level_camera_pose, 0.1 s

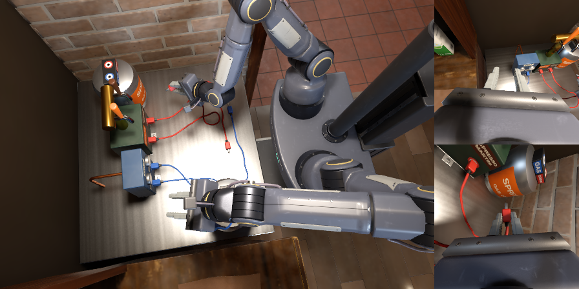R -157 957 522, -74 54 41, -39 -83 40, 19. L -111 734 77, -77 64 6, 8 0 100, 34. Base. Camera 1142, -1 95 30, 100 1 0
R461739381426554541461417540019 L472683269423564506508500600034 B500500500

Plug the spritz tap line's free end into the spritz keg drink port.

R458737382424553537453416525000
